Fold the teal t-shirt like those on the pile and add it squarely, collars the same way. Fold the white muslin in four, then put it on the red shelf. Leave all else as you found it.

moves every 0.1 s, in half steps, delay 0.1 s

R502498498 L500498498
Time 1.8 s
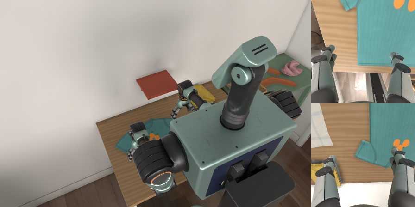C548 R535778482500600500409500459126t500425646i512574647m488574647e573710412 L470790419500600500591500541126t500575645i512426647m488426647e500723346

R508494504502500498500
R518486514506498496500
R529480525510498492500
R537478531514498490500
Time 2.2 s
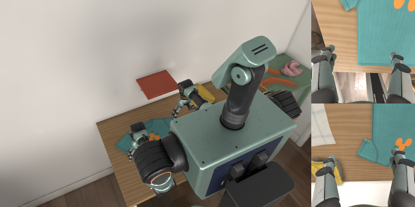C548 R537776484502600503409503458126t500425646i512574647m488574647e574710412 L469790419500600500591500541126t500575645i512426647m488426647e500723346

R543474535516498488500
R549470541518496486500
R553466545518496484500
R555466547520496485500
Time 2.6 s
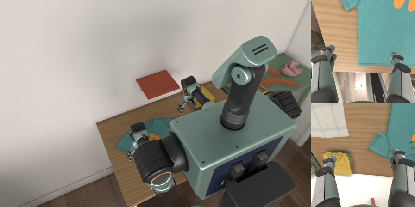C548 R547770493511598515411516458126t500425646i512574647m488574647e576711413 L469790419500600500591500541126t500575645i512426647m488426647e500723346

R557466549520496485500
R559464551522496485500
R559462553522496485500
R557466549520496485500
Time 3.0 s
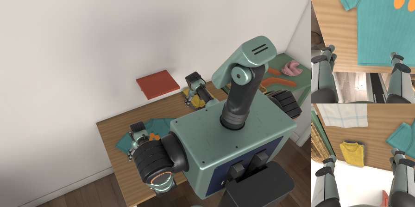C548 R559763505521593530415533459126t500425646i512574647m488574647e580712414 L469790419500600500591500541126t500575645i512426647m488426647e500723346

R555466547520496485500
R553468545520496485500
R549470543518496486500
R545472539518498488500
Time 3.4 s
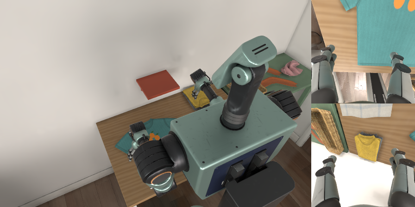C548 R571756516530585544421548462126t500425646i512574647m488574647e585712417 L469790419500600500591500541126t500575645i512426647m488426647e500723346

R537476531516498490500
R531480525512498490500
R520486516508498494500
R508492506
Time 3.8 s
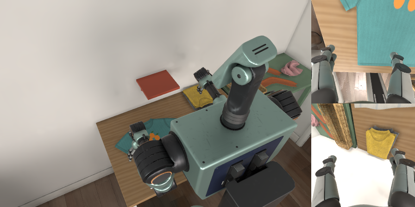C548 R579752523535578553425557466126t500425646i512574647m488574647e589711418 L470789419500600500591500541126t500575645i512426647m488426647e500723346

hold
hold
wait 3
R500496494
hold
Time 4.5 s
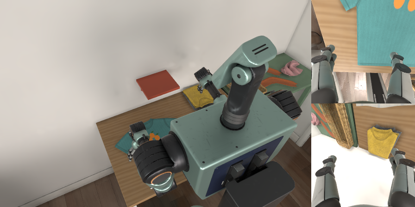C548 R579751524535577553425557467126t500425646i512574647m488574647e589711418 L470790419500600500591500541126t500575645i512426647m488426647e500723346

hold
hold
B500499500
B499494503
B498486508
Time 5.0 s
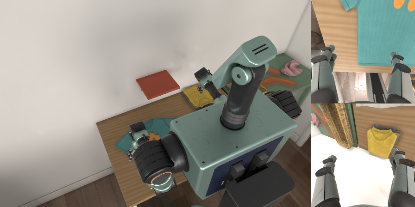C548 R579751523535577553425557467126t500425646i512574647m488574647e589712418 L470790419500600500591500541126t500575645i512426647m488426647e500723346

B496476514
R508498500500500500500 B495466519
L510496500 B494458524
B493450529
